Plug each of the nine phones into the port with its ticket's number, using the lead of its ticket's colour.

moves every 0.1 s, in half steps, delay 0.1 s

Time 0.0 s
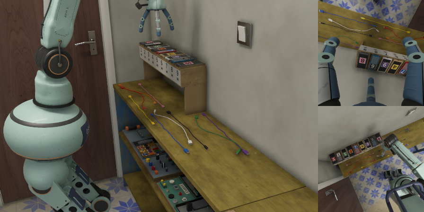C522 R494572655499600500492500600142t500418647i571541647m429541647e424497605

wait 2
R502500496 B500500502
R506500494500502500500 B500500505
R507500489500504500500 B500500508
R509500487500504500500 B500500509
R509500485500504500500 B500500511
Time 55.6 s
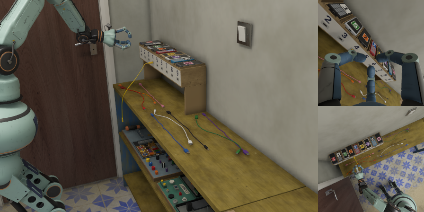C522 R457599730593525526534460415026t500479632i518511632m482511632e372518661

B517513500
B525520500
B532526500
B537530500
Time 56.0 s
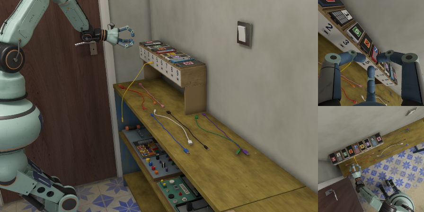C522 R462599741593525526535460415026t500479632i518511632m482511632e377518673

B540533500
B542534500
B541534499
B537531499
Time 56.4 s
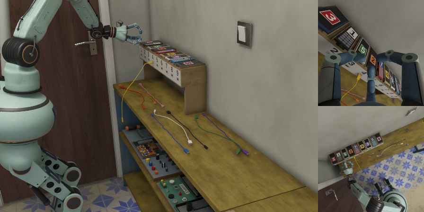C522 R472599762593525526534460415026t500479632i518511632m482511632e387518694

B533527500
B526521500
B519515500
B510509500
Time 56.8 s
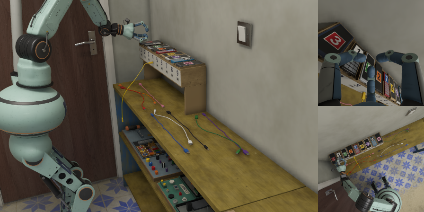C522 R479599776593525526534460415026t500479632i518511632m482511632e394518708

hold
hold
hold
hold
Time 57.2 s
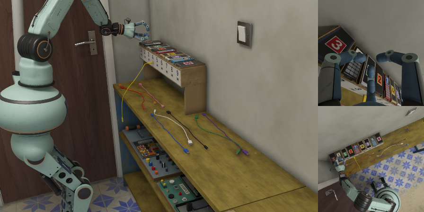C522 R479599776593525526534460415026t500479632i518511632m482511632e394518708

hold
hold
hold
R500492500
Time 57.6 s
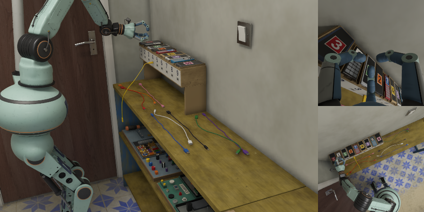C522 R479599777593525526534460415026t500479632i518511632m482511632e394518709

R498486500498498500500
R492488499496490500500
R488494497492484503500
R484504495488476503500
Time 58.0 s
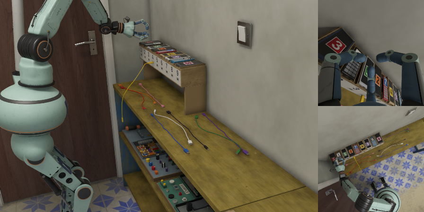C522 R478597777591526531540457419026t500479632i518511632m482511632e393515705

R478514495484470503500
R474528494482464503500
R472542494480458503500
R472548494478458503500
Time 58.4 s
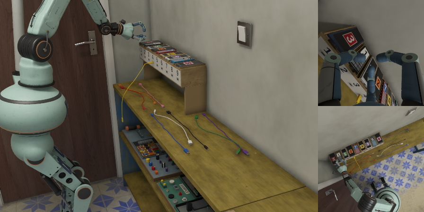C522 R472602776580533550560449438026t500479632i518511632m482511632e394512700

R472548494478460503500
R472546496480460503500
R472544496480460505500
R474542496480462505500
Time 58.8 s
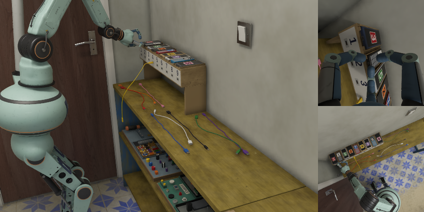C522 R465613775562544565576444467026t500479632i518511632m482511632e397512697

R476540496482464503500
R476540496482466503500
R476540496482466503500
R478536499484466503500
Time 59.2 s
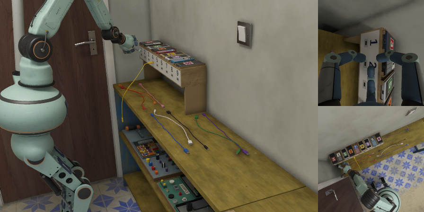C522 R459622775543555572582443495026t500479632i518511632m482511632e401513695

R480534499484468503500
R478536497484468503500
R478534497484470503500
R478534497484470503500
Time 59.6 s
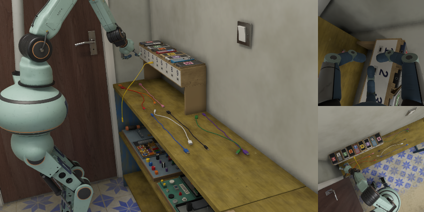C522 R454630774524564573581446520026t500479632i518511632m482511632e405516695

R480534499486470503500
R480536499486470503500
R480534499484470503500
R478534497484468503500
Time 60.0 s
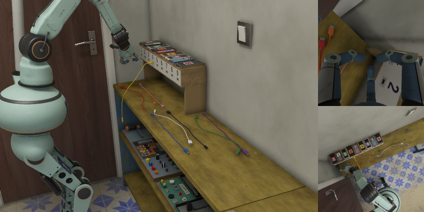C522 R449637774507572569576451543026t500479632i518511632m482511632e408520697

R478534497484468503500
R478538497484468503500
R476540500482466503500
R472542500480462503500
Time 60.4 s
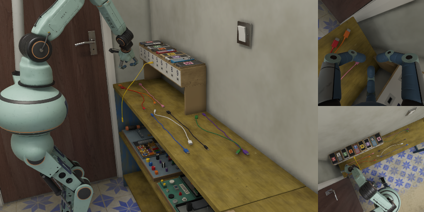C522 R444645773489579560563459566026t500479632i518511632m482511632e412525700

R472544500480462503500
R474550498480464503500
R478552497482466503500
R480548499486470501500
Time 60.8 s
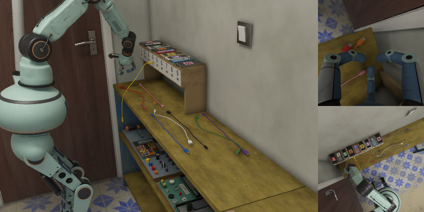C522 R437656773473586543543471585026t500479632i518511632m482511632e415534707

R484540499490478501500
R490530499492486501500
R496520500496494500500
R498512500
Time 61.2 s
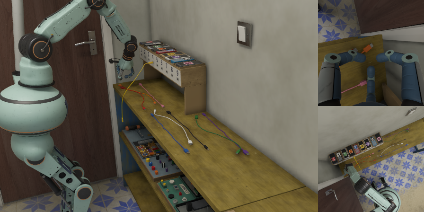C522 R435663772468588534533476591026t500479632i518511632m482511632e416540710

hold
hold
hold
R494508504
R489518509
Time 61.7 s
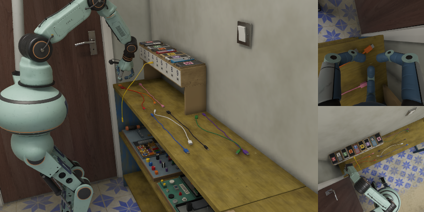C522 R434664772468588534533476591026t500479632i518511632m482511632e416541711

R481530511500498500500
R477536514
R483536511
R495530508
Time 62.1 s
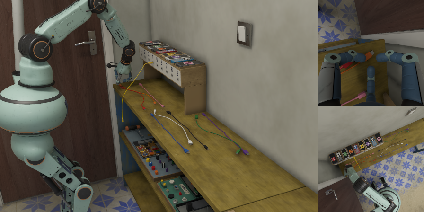C522 R430671775468588534532477592026t500479632i518511632m482511632e416545714

R509520509500504500500
R523510515500508500500
R533504518500512500500
R538500522502514500500
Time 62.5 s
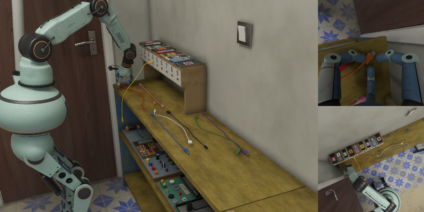C522 R434674778469588535537477590026t500479632i518511632m482511632e418550716

R538500524502514500500
R536498522500512500500
R529488516500510500500
R518476507500506500500
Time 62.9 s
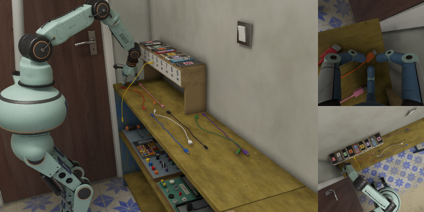C522 R442673783472588538545477586026t500479632i518511632m482511632e419553716

R507470487502502500500
R498472466502496502500
R494476446504492502500
R494482434504492504500
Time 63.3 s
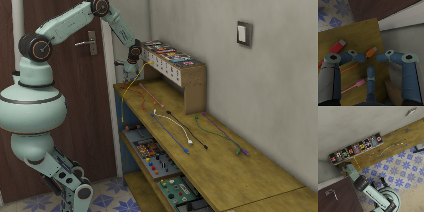C522 R442667776471587539544475587026t500479632i518511632m482511632e420546711

R491486428504492504500
R492488432504490504500
R492488446502492504500
R495492460500494504500
